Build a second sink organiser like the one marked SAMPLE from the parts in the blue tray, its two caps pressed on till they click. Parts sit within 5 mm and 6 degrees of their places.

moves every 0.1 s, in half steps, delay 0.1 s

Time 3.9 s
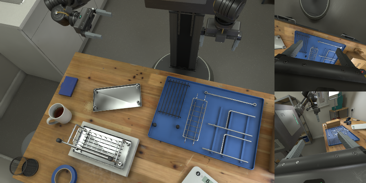C564 R441681412594507468468503405110e385708491 L552691380500600500596500472110e610610361

hold
B500500494
B500500480
B500500461
R496500504 B500500447
L494498502 B500500439
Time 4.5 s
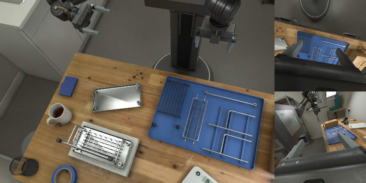C564 R437680419592507461461503408110e386708499 L546691379500600501594500465110e604610357

B500500441
L500500500 B500500449
B500500467
B500500485
R504500494 L506500498
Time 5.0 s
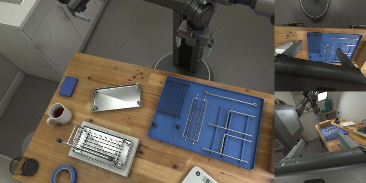C564 R428681437584507446446503416110e394708526 L528691378500600500586500450110e581610346

hold
L502500500
hold
hold
hold
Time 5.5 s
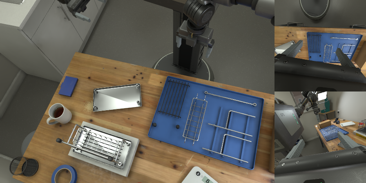C564 R429681436584507446446503416110e394708526 L529691378500600500586500450110e581610345

hold
L498502500502498502460
L478514498506492506460e500504498
L454528497514482512460e496518490
L432542495522470518461
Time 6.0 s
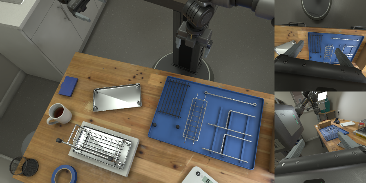C564 R429681436584507446446503416110e394708526 L527692378498600503588503452097e581610345

L420552493528460524500
L418554489530452528500
L424552489530450528500e517604460
L432546491530448528500e526600468
L438544491528448528500
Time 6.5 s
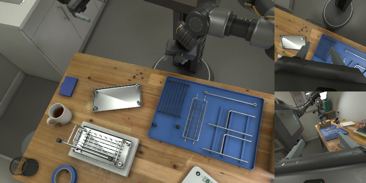C564 R429681436584507446446503416110e394708526 L508704376475595521595527489065e581627337

L444538489526446528500
L450536489526446528500
L456534489526446528500
L460532487524446526500
L466528487524444526500
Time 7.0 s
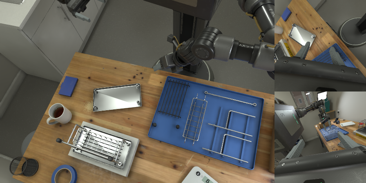C564 R429681436584507446446503416110e394708526 L496714373446581523582544536065e588648333

L468526486524444526500
L474526486522444524500e526570504
L478526484522444522500e518564506
L482524482522442522500
L486524482522442522500
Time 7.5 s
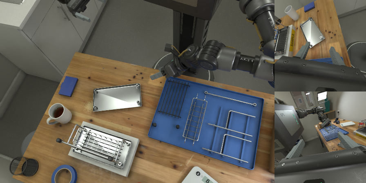C564 R429681436584507446446503416110e394708526 L489720370425566507547546576065e594665333

L490524482520442520500
L494524482520442520500
L496522482520442518500
L500524482520442516500
L504522484518442516500
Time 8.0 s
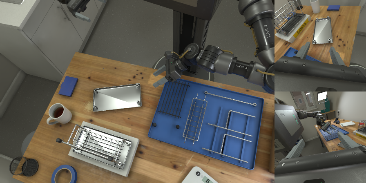C564 R429681436584507446446503416110e394708526 L487726365419555479498534594065e595682336

L508522484516442514500
L512518488514454512500e513630566
L508510492510466508500e521650590
L508506494508476506500e520670622
L508504492506476504500e498666642
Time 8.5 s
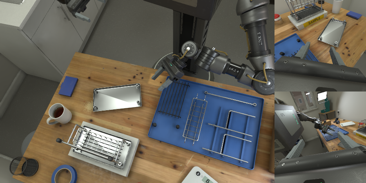C564 R429681436584507446446503416110e394708526 L488731363427552456460520590065e595709347

L512506486506474504500e476636632
L520512484510464506500e452598605
L528514482512452508500e445560571
L538518481516442508500e455540553
L546520483518440506500
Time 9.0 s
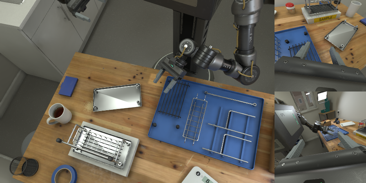C564 R429681436584507446446503416110e394708526 L493734360440554441435510576065e590737374

L558520485520440504500e475536560
L566520489518442502500e481534560
L560520491516452500500
L548516491510464498500
L530512494506478498500
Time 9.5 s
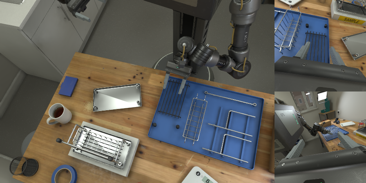C564 R429681436584507446446503416110e394708526 L507739357469563429408500540065e585745387

hold
hold
hold
hold
L496518492
L494538486
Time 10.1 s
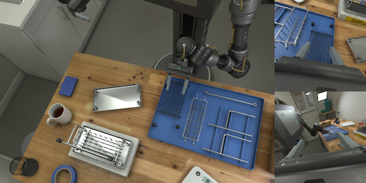C564 R429681436584507446446503416110e394708526 L510740356474564428406500534065e585746388

L494550482
L496546482
L496534488
L498524494
L498518500
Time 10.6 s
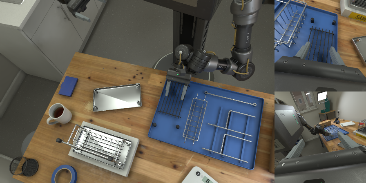C564 R429681436584507446446503416110e394708526 L508750352474564428406500534065e588742382

L500518500
hold
hold
hold
hold
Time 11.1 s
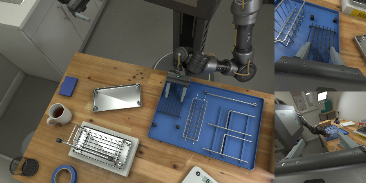C564 R429681436584507446446503416110e394708526 L508753352474564428406500534065e589741380

L500500500500500500460
L500500500500500500460
L500500500500500500460
L500500500500500500460
L500500500500500500490
L502500500500500500490
L502500500500500500490
hold
L500500500
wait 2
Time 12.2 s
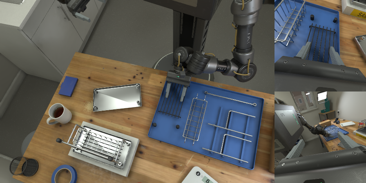C564 R429681436584507446446503416110e394708526 L508753352474564428406500534062e589741380

hold
hold
L500500500e506492490
Le511478466
Le515464446
Le515456438
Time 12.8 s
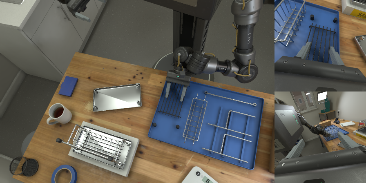C564 R429681436584507446446503416110e394708526 L508753352474564428406500534062e590740378

Le511454440
L500500500e507452442
Le503452444
Le499450446
L500492500e497458454
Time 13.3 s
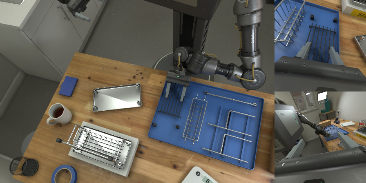C564 R429681436584507446446503416110e394708526 L508753352474564428406500534062e592729364

L500468500e498478476
L500446500500502500500e502498496
L502442502500506498500e506502504
L504458504496516498500e516494498
L502478504492530494500e534480487
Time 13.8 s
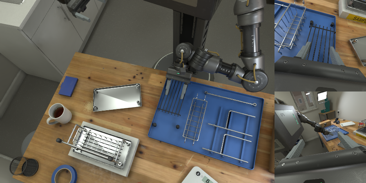C564 R429681436584507446446503416110e394708526 L508744352473565429407501537062e592724359

L498496506490544492500
L488504508490556492500
L476506512490562492500
L458504515492566492500
L438502517494564494500e499434454
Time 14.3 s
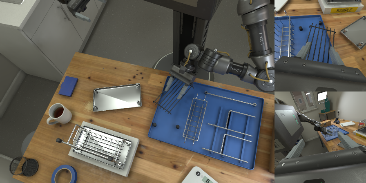C564 R429681436584507446446503416110e394708526 L505743354449561440429510570062e601716354

L420500515498560496500e467428444
L408496513500558496500e445438449
L388496516504554496500e423456461
L370492516506550498500e402466471
L354488514510542500500e382472480
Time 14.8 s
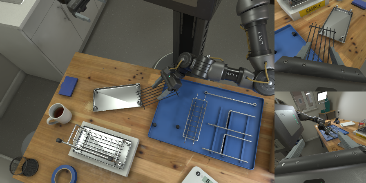C564 R429681436584507446446503416110e394708526 L484743358429563469470513595062e594704344

L350488512512534500500
L352492508514524500500
L358496508514516502500
L384502506512510502500
L414506505508506502500
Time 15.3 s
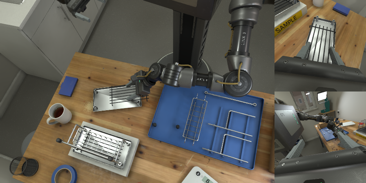C564 R428681436584507446446503416110e394708526 L449742360424565493493503600062e565699342

L452506501504502502500
hold
L496500500
hold
hold
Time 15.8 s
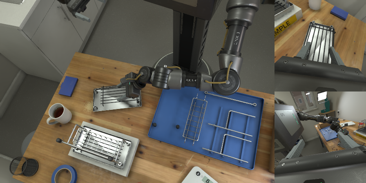C564 R429681436584507446446503416110e394708526 L441743360424564496495500600062e555699344

L500500500
hold
L492502498
L482504498
L476506498
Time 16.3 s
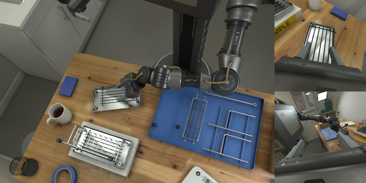C564 R429681436584507446446503416110e394708526 L440743360424564496495500600062e555699345

L476508498
L482508496502498500500
L486508498
L494506498
L498508500
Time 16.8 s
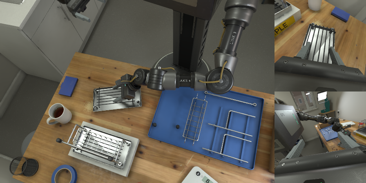C564 R429681436584507446446503416110e394708526 L435745360424564496494499600062e550700346

L500512500
L500520500
L500524500
L502526500
L502524500
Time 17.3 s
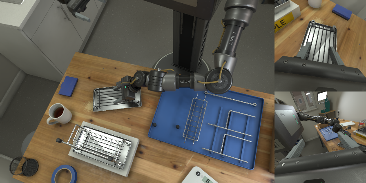C564 R429681436584507446446503416110e394708526 L435750359424565496494500600062e550702348

L502518500
L500510502
hold
hold
L502500500
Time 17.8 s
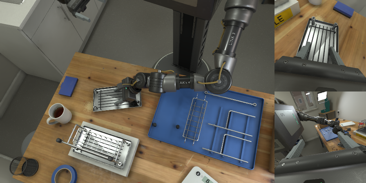C564 R429681436584507446446503416110e394708526 L435753359423564496494500600062e550704349

hold
L502500500500500500510
L500500500500500500504
L500500500500500500497
hold
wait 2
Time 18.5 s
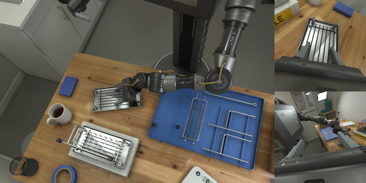C564 R429681436584507446446503416110e394708526 L435753359423564496494500600064e550704349

hold
hold
hold
L500500500500500500503
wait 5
L508474500
L516448500
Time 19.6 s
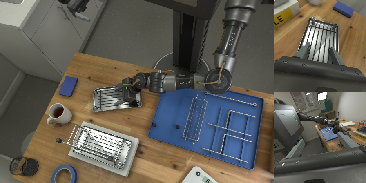C564 R429681436584507446446503416110e394708526 L435753359423564496494500600066e550704349

L532426494502496500500
L550430485504490500500
L580436469510478500500
L603446454514466500500
L621458440518456500500
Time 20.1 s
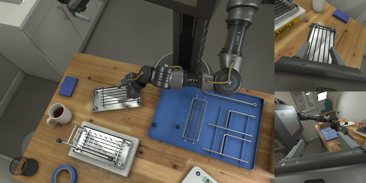C564 R428681436584507446446503416110e394708526 L444739357424564493488497599066e558698343

L627466436518448500500
L625476434516444498500
L617482436516440498500
L609488436514438498500
L605494440514438496500e522450484
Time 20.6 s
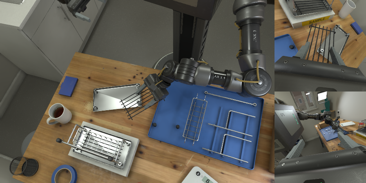C564 R429681436584507446446503416110e394708526 L473731343432567471448484584066e578692338

L597496445514438496500e502428478
L595498447512438496500e488408476
L591500447510436496500e474392476
L587502451510438494500e462376483
L585502451510436494500e450366491
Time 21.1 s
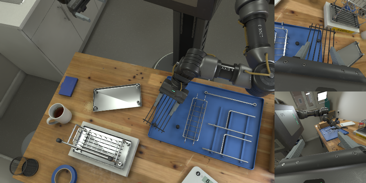C564 R429681436584507446446503416110e394708526 L497731330454573449414479546066e580675333

L585502453510436492500e446378499
L585504453508436492500e452394507
L583504453508436492500e456416511
L583506455506436492500e466434511
L581506457506436492500e470450510
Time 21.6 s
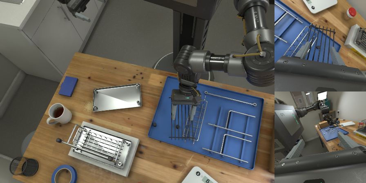C564 R429681436584507446446503416110e394708526 L517732319488579440402481496066e570649333

L583508459506436490500e468454512
L581510459506438490500e470460512
L581510459506438490500e470468512
L581512459506438490500e472478510
L579512457504438490500e474494506
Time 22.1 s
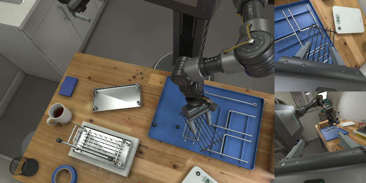C564 R429681436584507446446503416110e394708526 L536734309524581447416490447066e563639335

L581516455504438488500e482516500
L583522453504440486500e486536496
L583528455504444486500
L569530461502456490500
L554532471500468492500
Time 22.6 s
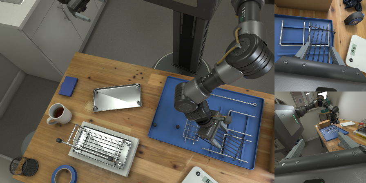C564 R429681436584507446446503416110e394708526 L556739298554579470452499412066e559643335

L530520484498484496500
L512508496
L502498500
hold
hold
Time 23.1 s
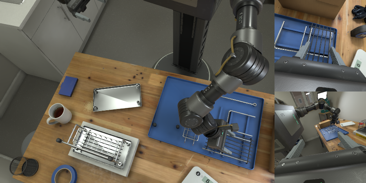C564 R429681436584507446446503416110e394708526 L563743294560577478466500406066e558650335

L500478500
L494456498500502500500
L472442490498512502500
L446444485494526506500
L414456489492544508500
